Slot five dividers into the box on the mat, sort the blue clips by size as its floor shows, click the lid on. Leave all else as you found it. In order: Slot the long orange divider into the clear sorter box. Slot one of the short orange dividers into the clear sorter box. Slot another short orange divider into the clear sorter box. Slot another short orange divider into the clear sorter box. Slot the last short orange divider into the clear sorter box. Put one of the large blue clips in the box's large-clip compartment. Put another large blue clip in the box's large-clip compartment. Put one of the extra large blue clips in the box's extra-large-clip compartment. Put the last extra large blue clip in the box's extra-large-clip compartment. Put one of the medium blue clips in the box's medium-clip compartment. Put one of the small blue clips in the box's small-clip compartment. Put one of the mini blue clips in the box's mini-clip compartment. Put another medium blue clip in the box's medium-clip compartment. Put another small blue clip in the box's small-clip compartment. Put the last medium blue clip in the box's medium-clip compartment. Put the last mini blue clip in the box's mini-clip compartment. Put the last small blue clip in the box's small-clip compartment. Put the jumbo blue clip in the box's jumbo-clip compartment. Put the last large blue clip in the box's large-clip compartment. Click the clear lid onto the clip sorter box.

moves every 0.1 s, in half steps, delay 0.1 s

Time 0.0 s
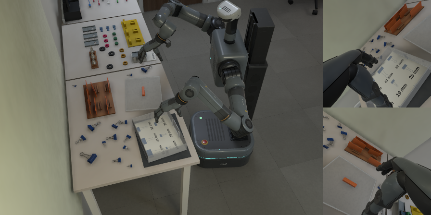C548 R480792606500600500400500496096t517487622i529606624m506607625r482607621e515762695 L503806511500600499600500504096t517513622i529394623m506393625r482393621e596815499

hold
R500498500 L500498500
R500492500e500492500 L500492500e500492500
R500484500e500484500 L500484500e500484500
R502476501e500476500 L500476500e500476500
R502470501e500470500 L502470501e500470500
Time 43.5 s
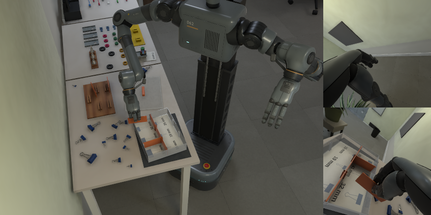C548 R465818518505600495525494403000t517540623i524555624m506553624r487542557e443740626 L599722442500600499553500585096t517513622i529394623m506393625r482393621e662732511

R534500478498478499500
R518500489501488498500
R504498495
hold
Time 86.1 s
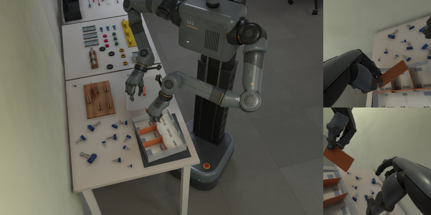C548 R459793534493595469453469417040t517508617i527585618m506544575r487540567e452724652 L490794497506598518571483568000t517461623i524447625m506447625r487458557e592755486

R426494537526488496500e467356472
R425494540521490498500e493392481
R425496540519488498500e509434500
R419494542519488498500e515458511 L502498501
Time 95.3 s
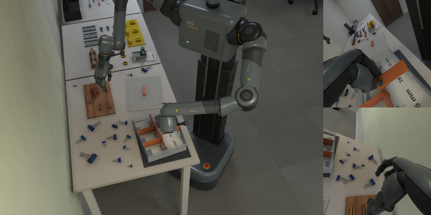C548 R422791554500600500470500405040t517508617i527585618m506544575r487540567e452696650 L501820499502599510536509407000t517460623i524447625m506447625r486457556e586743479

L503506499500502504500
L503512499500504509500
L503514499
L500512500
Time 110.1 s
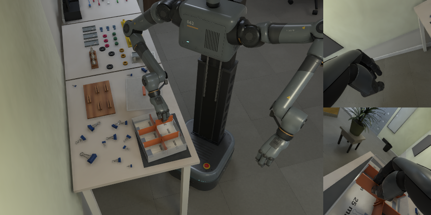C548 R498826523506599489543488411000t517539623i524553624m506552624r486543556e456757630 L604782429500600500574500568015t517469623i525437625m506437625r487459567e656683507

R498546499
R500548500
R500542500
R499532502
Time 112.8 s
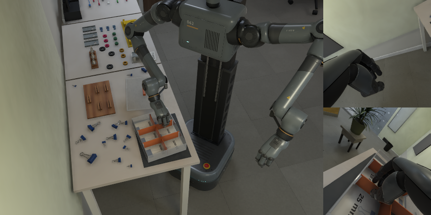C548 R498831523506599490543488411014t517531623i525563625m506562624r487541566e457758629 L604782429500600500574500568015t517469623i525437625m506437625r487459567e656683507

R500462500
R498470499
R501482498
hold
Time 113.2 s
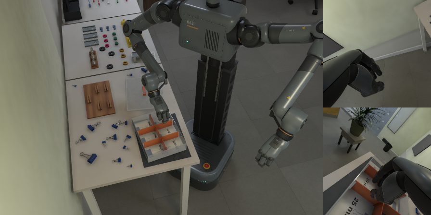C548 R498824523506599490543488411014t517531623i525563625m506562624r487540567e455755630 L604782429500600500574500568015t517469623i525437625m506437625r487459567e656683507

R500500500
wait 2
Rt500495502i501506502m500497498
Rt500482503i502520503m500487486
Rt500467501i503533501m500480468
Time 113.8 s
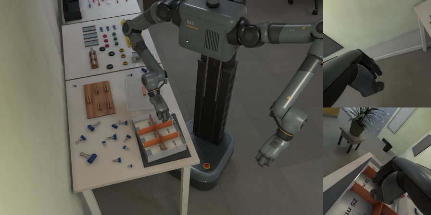C548 R498823523506599490543488411018t517529624i525566626m506560623r487540567e455755630 L604782429500600500574500568015t517469623i525437625m506437625r487459567e656683507

Rt500463498i503533498m500486459
Rt500471496i502524496m500494469
Rm500499484
Rm500499494
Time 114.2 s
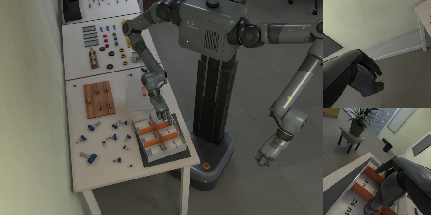C548 R498823523506599490543488411066t517491623i529603625m506543581r487540567e455755630 L604782429500600500574500568015t517469623i525437625m506437625r487459567e656683507

Rm500501496
R496500498t501502501i500497501m500502497
R482500496500504500500t500508502i499492501m500501498
R466500493502508501500t500511502i499488501
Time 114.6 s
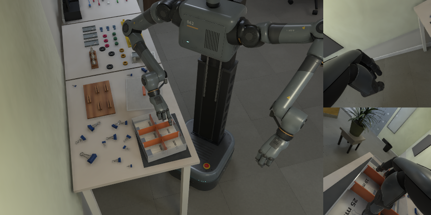C548 R498823523506599490543488411070t517487622i529604624m506543576r487540567e455755630 L604782429500600500574500568015t517469623i525437625m506437625r487459567e656683507

R450500490504510502500t500513501i499489500
R436502486504512502500i499491499
R430502486504512502500i499490500
R431500486502512501500i499489500
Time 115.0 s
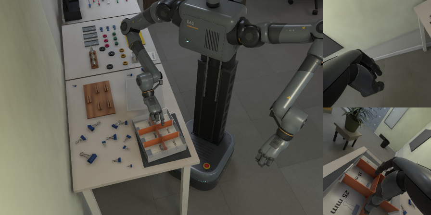C548 R486824521504600492536491407047t517502626i527588625m506544575r487540567e451752628 L604782429500600500574500568015t517469623i525437625m506437625r487459567e656683507

R431502486502514501500t500502498i499489500
R432502485504514502500t500508499i500496499
R432502485504512502500t500510500i500496500
R431502486504512502500t500511500
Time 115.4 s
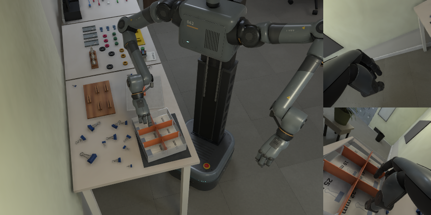C548 R471824517503600494526493404037t517507624i526578625m506544575r487540567e448749626 L604782429500600500574500568015t517469623i525437625m506437625r487459567e656683507

R431502486504514502500t500501500i500495500
R431500486504514502500t500509499i499487497m500500497r500500498
R433502487504512502500t500501500i500501500m500501500r500499500
R432502485504512502500t499500500i500503500m500500501r500500501
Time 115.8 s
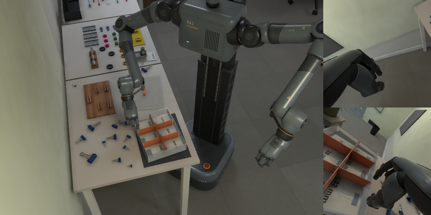C548 R456824514502600496517496402024t517516623i526569624m506544574r487540566e445746623 L604782429500600500574500568015t517469623i525437625m506437625r487459567e656683507

R431504486504514502500t499500500i501507501m500500501r500500501
R431504486502514501500t500501500
R434508485502512501500
R436512486504512502500
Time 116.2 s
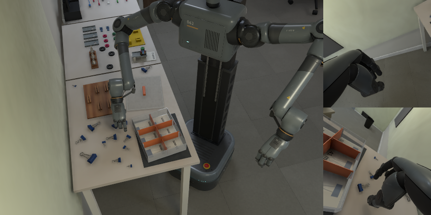C548 R441825511501600498507498400027t517516623i526575625m506544575r487540567e443745618 L604782429500600500574500568015t517469623i525437625m506437625r487459567e656683507

R448514489504510502500
R461512493502508501500
R479506497
hold
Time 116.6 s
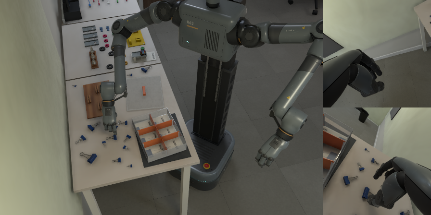C548 R431828509500600500501500400026t517517624i526575625m506544575r487540567e443746614 L604782428500600500574500568015t517469623i525437625m506437625r487459567e656683507

R502500501
hold
R500504500
R499518497
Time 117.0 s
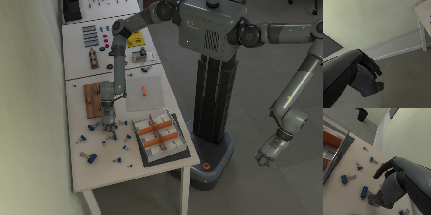C548 R431828509500600500500500400026t517517624i526575625m506544575r487540567e443746614 L604782429500600500574500568015t517469623i525437625m506437625r487459567e656683507

R499534497
R499544497500502500500
R500550500
R500546500
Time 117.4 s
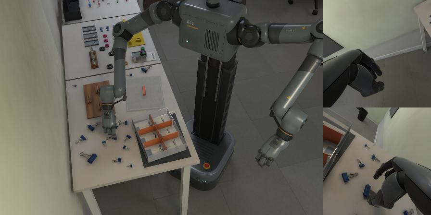C548 R430836508500600500499500400026t517517624i526575625m506544575r487540567e445751611 L604782429500600500574500568015t517469623i525437625m506437625r487459567e656683507

R500538500
R500528500
R500520500
R501512503
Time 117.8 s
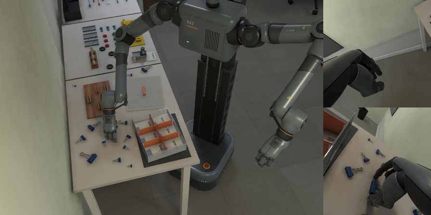C548 R430843508500600500499500400027t517516624i526575624m506544575r487540567e447753609 L604782429500600500574500568015t517469623i525437625m506437625r487459567e656683507

L498500499
Rt500502500i500501501
hold
hold
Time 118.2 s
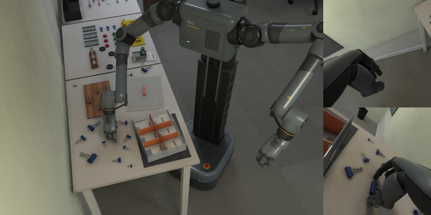C548 R430843508500600500499500400027t517515623i526575625m506544575r487540567e447753609 L604782429500600500574500568015t517469623i525437625m506437625r487459567e656683507

R500510504t500503500
R500506504
Rt500503500
R499506502
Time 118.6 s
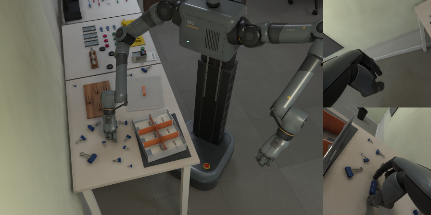C548 R430843508500600499499499400026t517517624i526575625m506544575r487540567e447753609 L604782429500600500574500568015t517469623i525437625m506437625r487459567e656683507

hold
hold
Rt500505500i499494500
hold
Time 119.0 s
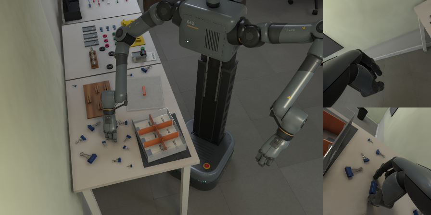C548 R430843508500600499499499400025t517518624i526575625m506544575r487540567e447753609 L604782429500600500574500568015t517469623i525437625m506437625r487459567e656683507

Ri499494500
Rt500504500i499493499
R500506504t500504500i499493499
Rt500504500i499493500
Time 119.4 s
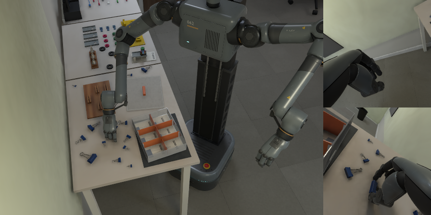C548 R430843508500600499499499400017t517523624i526569625m506544575r487540567e447753609 L604782429500600500573500568015t517469623i525437625m506437625r487459567e656683507

Rt500501500i500498500
Rt501504499i500495499m500500499r500500499
Rt501509498i499492497m500500497r500500497
Rt501511498i499490497
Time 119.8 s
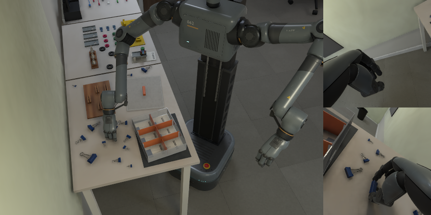C548 R430843508500600499499499400016t516523624i525567625m506544574r487540567e447753609 L604782429500600500573500568015t517469623i525437625m506437625r487459567e656683507

R500500504t501512497i499490497m500500497r500500497
R499488502t501511498m500500497r500500497
R497470501t502511498m500500497r500500497
R500452500
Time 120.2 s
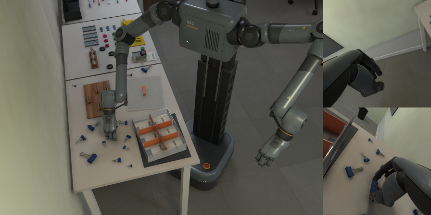C548 R430841508500600500499500400014t515525623i525566625m506544570r487540562e446752610 L603782428500600500574500568015t517469623i525437625m506437625r487459567e656683507

R505438502500502500500t503511498m500500497r500500497
R513430506500506500500
R537438515500516500500
R570458530501530498500m500500497r500501498
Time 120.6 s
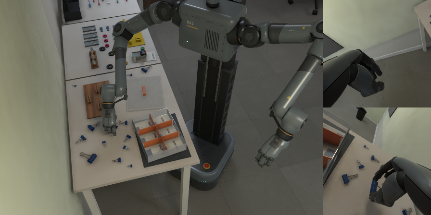C548 R431829509500600500497500400014t516524623i525566625m506544567r487540560e444748615 L604782429500600500574500568015t517469623i525437625m506437625r487459567e656683507

R596478539500540500500
R611490546500546500500
R611496546500548500500m500501498r500501499e585566550
R605500543500546500500e586560537
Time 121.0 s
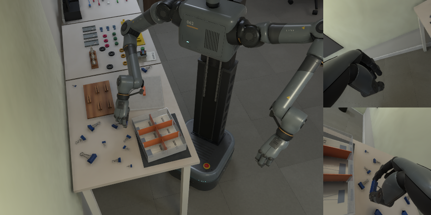C548 R453823518501600500466500406014t516524623i525566625m506544564r487541558e460760631 L603782429500600500574500568015t517469623i525437625m506437625r487459567e656683507

R587500535500538500500e576548526
R564500524500528500500e557532515
R537502515500516500500e535518505
R515502505
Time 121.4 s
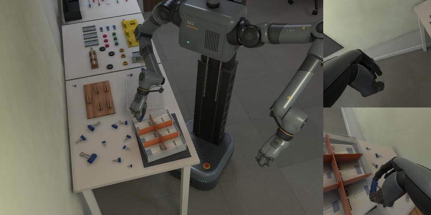C548 R468823524500600500445500416015t516524623i525566625m506545563r487542557e471767635 L604782429500600500574500568015t517469623i525437625m506437625r487459567e656683507

R504502502
hold
hold
R499514497
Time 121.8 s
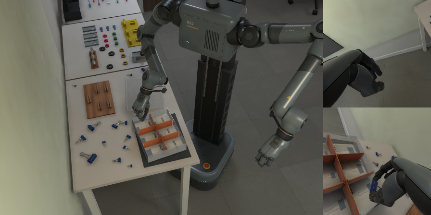C548 R470823525500600500443500418015t516524623i525566625m506545563r487542557e473768635 L603782428500600500574500568015t517469623i525437625m506437625r487459567e656683507

R498530495
R500546496
R501554498500498500500
R499556502
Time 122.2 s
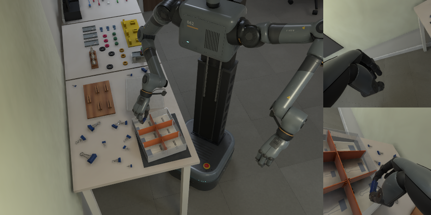C548 R470829524500600500443500418015t516524623i525566625m506545563r487542557e474769634 L604782429500600500574500568015t517469623i525437625m506437625r487459567e656683507

R501552503
R502542501
R500528500
R500512500
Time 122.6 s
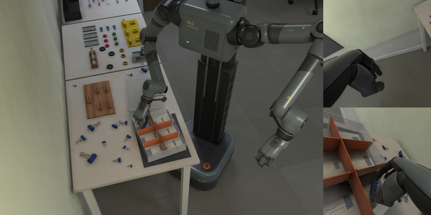C548 R470840524500600500444500417015t516524623i525566625m506545563r487542557e477772632 L604782429500600500574500568015t517469623i525437625m506437625r487459567e656683507

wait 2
Rt502508498i499492498r500501499
Rt501503500i500497500r500501500
Rt500499500i500501500r500499500
Rt500499500i500501500r500499501
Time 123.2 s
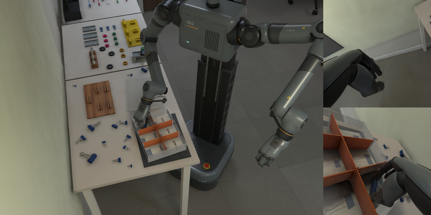C548 R470841524500600500444500417015t516524623i525567625m506545563r486543557e477772632 L604782429500600500574500568015t517469623i525437625m506437625r487459567e656683507

Rt500498500i500502500
Rt500498500i500502500
Rt500497500i500503500
hold
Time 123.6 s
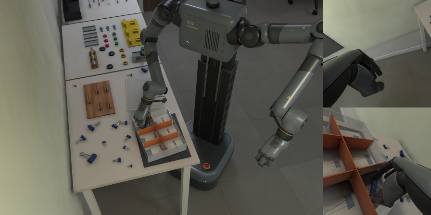C548 R470841524500600500444500417018t516522623i525568625m506545563r487542557e477772632 L604782429500600500574500568015t517469623i525437625m506437625r487459567e656683507

R499500502
R499488502t500498500i500502500
R498470499e488492503
R498448499t501500500m500499504r500499503e482488505
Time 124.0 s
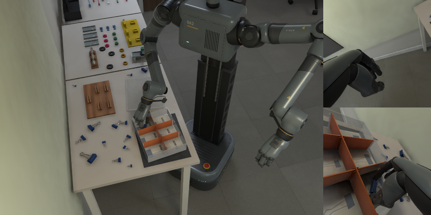C548 R470840524500600500444500417021t516520623i526571625m506545563r487542557e477771633 L604782429500600500574500568015t517469623i525437625m506437625r487459567e656683507

R500434500t501501500m500498507r500499505e481486507
R496426500500498500500m500498508r500498506e476482509
R489428500500490500500m500500507r500500506
R469450501502470501500m500501505r500500504
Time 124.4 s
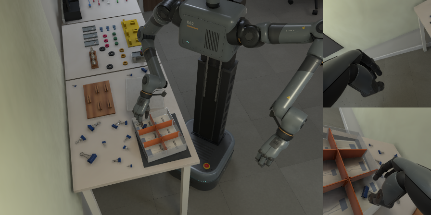C548 R469825524500600499445500416020t516521623i526571625m506543570r487540563e471767635 L604782429500600500574500568015t517469623i525437625m506437625r487459567e656683507

R447476500503450499500r500500503
R436492502501440498500
R433498503499436497500m500500501
R434500501498436499500
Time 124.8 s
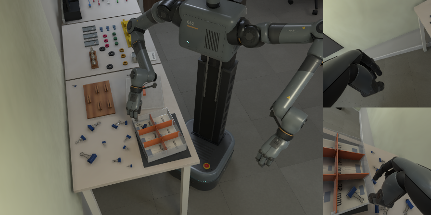C548 R461820525500600501473501404020t517521623i526571625m506544574r487540566e458755636 L604782429500600500574500568015t517469623i525437625m506437625r487459567e656683507

R434500501500438500500
R438500501500444500500
R440498501500452500500
R444500503500454500500
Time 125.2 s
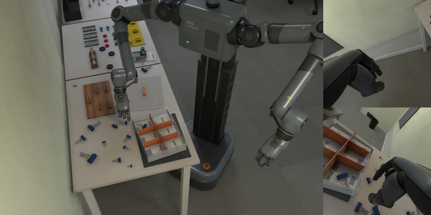C548 R446820525500600500523501403020t517521623i526571625m506544575r487540567e439729625 L604782429500600500573500568015t517469623i525437625m506437625r487459567e656683507

R446504504500452500500
R451510502501452498500
R456522500501454498500
R462534501501460498500
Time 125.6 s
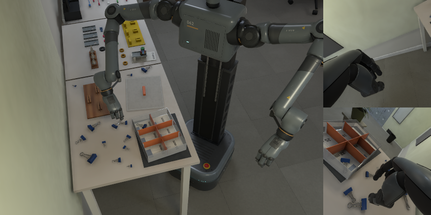C548 R434822525500600500555500416020t517521623i526571625m506544575r487540567e436730617 L604782429500600500574500568015t517469623i525437625m506437625r487459567e656683507

R471534502501468498500
R478526501500476500500
R488514501
R497504503502496501500
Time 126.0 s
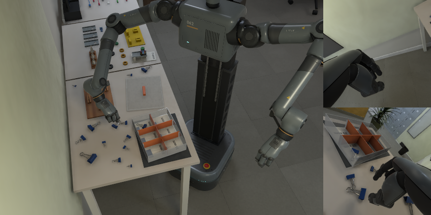C548 R428828525501600500572499430020t517521623i526571625m506544575r487540567e438736610 L603782428500600500574500568015t517469623i525437625m506437625r487459567e656683507

hold
hold
R501516498t500497500i500504500
R501534498t500496500
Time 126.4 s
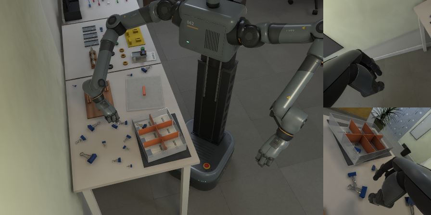C548 R428828526500600501572500431020t517521623i526571625m506544575r487540567e438736610 L604782429500600500574500568015t517469623i525437625m506437625r487459567e656683507

R501546498
R500550500
R500546500
R500538500499500502500
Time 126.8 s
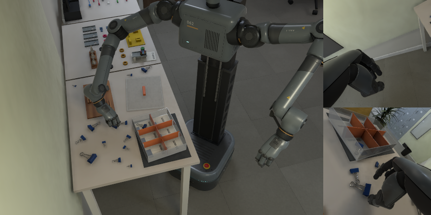C548 R428837525501600501572500431025t516517623i526575625m506544575r487540567e440742606 L603782428500600500574500568015t517469623i525437625m506437625r487459567e656683507

R500528500
R501520503
hold
hold
